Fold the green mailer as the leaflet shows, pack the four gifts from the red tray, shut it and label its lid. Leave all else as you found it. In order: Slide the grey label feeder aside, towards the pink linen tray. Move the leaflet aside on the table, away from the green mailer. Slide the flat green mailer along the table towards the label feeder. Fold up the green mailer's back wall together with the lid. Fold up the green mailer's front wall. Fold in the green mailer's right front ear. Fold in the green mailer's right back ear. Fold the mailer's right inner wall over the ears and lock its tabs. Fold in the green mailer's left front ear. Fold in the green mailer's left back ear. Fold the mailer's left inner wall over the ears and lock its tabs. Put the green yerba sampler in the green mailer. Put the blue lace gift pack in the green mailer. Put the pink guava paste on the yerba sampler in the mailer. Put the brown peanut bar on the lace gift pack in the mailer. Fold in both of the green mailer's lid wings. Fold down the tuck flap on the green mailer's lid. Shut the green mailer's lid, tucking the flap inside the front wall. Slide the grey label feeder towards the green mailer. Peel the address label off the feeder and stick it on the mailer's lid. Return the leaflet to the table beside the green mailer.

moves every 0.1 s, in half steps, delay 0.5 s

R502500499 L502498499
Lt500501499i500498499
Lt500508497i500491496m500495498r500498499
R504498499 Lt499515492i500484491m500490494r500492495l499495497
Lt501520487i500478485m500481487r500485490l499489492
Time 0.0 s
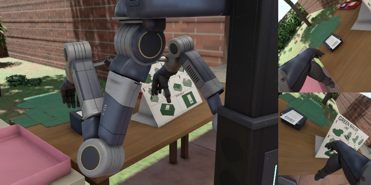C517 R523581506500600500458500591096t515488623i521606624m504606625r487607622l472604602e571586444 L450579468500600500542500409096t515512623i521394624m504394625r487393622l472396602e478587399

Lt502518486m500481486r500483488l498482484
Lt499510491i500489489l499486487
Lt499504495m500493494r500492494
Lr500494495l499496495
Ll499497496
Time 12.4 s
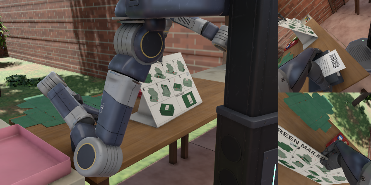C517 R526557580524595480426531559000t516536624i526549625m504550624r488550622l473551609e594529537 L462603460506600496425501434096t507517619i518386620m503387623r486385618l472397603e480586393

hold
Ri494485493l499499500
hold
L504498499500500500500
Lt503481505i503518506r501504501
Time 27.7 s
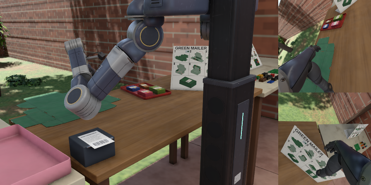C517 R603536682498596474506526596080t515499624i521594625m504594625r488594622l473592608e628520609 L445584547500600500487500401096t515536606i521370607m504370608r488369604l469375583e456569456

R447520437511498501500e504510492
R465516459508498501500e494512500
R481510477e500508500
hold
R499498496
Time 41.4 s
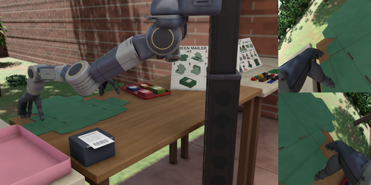C517 R457608619518598499411517541096t515488623i521606624m504606626r488607621l472603603e548555628 L381610534505600492579491439096t515512623i521394624m504394625r487393621l472395602e456552468

hold
hold
hold
hold
hold
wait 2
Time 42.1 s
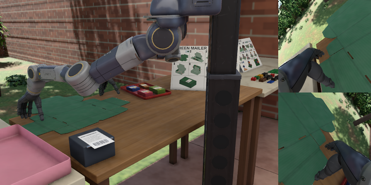C517 R457608619518598499411517541096t515488623i521606624m504606626r488607621l472603603e548555628 L381610534505600492579491439096t515512623i521394624m504394625r487393621l472395602e456552467

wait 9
R503500497 L502500499
R502514499 L502514499
R499528498 L502528499
R500528497 L503528497
R505520496 L505520496
R509510492 L509512492
R514504488 L515506487
R514504486m500499500 L518504485
R516504484 L519504482
R514504483499496498500m501497501 L528504471499496498500m500503501
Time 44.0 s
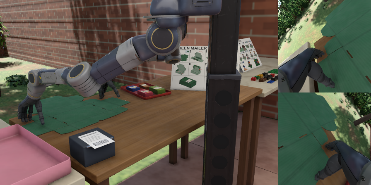C517 R457614619518598499411517541096t515488623i521606624m504606626r488607621l472603603e548557627 L381615534505600492578491439096t515512623i521394624m504394625r487393621l472395602e457553469

R514502483497492497500m501496501 L539504459499490498500m500504501
R513502481499490496500m501495501 L545504454499488496500e518526443
R513502481500488497500m502494501e502490506 L545504454499490496500m500505501
R511504483499488498500 L545504454497490497500
R510502481497490497500m502495501 L548504454497488497500m500505501
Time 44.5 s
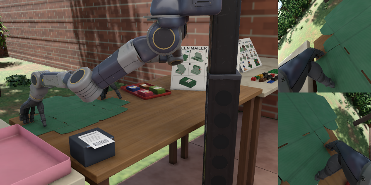C517 R460615616517599500410515541096t515488623i521606624m503610624r488607621l472603603e552559625 L386616530503600493579493439096t515512623i521394624m504391625r487394621l472395602e459558461

R512502480497490497500 L549504456499488496500
R512502480499488498500 L546504456499488496500
R512502480499488498500m501498501 L546504456497488497500
R510502478499488498500i501500500 L548504457497490497500m500505501
R510502478499490496500m501499501 L548504457497490497500e538522468
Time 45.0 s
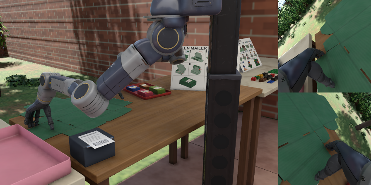C517 R462615612518598502407516532096t515488623i521606624m504606625r488607621l472603603e554558626 L397616519504600493585493448096t515512623i521394624m504393625r487394621l472395602e466566447

R510502478499490496500m501499501 L548504457497488497500e540522469
R510504478499488498500m501499501 L545504460499488496500e540522476
R510504481499488498500m501500501 L540504466499492496500e537518482
R508504485 L526504478497494497500
R505504490i500502499 L512504490m499503501
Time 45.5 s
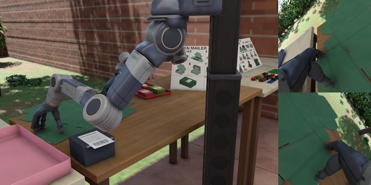C517 R464615608517598503404516523096t515488623i521606624m504605625r488607621l472603603e556557626 L408616509505600494589493455096t515512623i521394624m504394625r487394621l472395602e474573439

hold
hold
L503504495
Ri500504498 L503504495500500497500
Rm501500500
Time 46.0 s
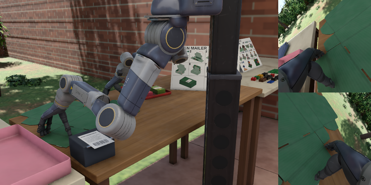C517 R466614604517598505403516516096t515488623i521604625m504606626r488607621l472603603e557557626 L417616502505600494592493463096t515512623i521394624m504394625r487394621l472395602e484578433

Ri500505498
hold
Ri501505498
Ri501503499
Ri500501499m502500500
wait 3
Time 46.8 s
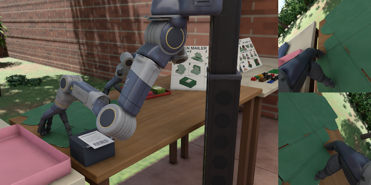C517 R466615604517598505403516516096t515488623i521605624m503606625r488607621l472603603e557557626 L417616502506600494592493462096t515512623i521394624m504394625r487393621l472395602e485578433

hold
Ri500504498
Ri501505498
hold
Ri501505498
R503498497i501506498m501499501 L503500497
R500478500 L506478500497504497500
R494456502499496496500i500503499 L511456504497512497500
R478464508502488490500i499499500m499500500 L532464507499530498500m500499500
R465484514504478483500 L553488507497548497500m500497499
R463494515505472478500 L557502502497556497500e514494470
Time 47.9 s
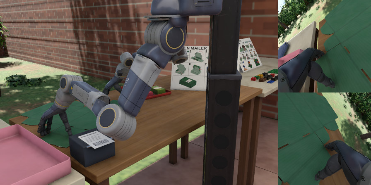C517 R466614604517598504403516516096t515488623i521605625m505607625r488607621l472603603e556557626 L417616502506600494592492462096t515512623i521394624m504394625r487394621l472395602e485578433

R468496514505468475500 L553502497497556497500e511490467
R472492516505468475500 L549500490497556497500e508488469
R476490521506468476500 L544500487497556497500
R475486523506468476500 L535500483497556497500
R472484526505468475500 L530500483496556495500
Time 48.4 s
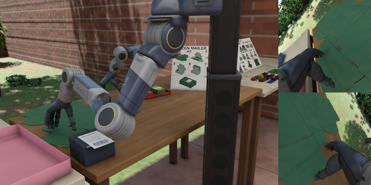C517 R460608607528595510404528502096t515488623i521606624m504606626r488607621l472603603e543549631 L426610503505599489575489435096t515512623i521394624m504395625r488394621l472395602e485576428

R469482529505466475500 L521502482496556495500
R466480531506466476500e426464484 L514500483497556497500
R462478535506468476500 L508498485497556497500
R460476536506468476500 L505498488497556497500
R463478531506472479500 L501500492497550497500
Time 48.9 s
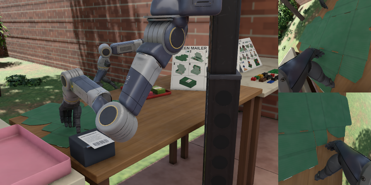C517 R452605614545586525417551476096t515488623i521606624m504606626r488607621l472603603e524539632 L437610500501599485531485406096t515512623i521394624m504394625r488394621l472395602e486572421

R469480526504478483500 L498500494499540498500
R476484521502484487500 L496498495499530498500
R482488515502488493500 L497498500499524498500
R491492508502494496500 L498500501499514498500e481486505
R497496503 L500500500
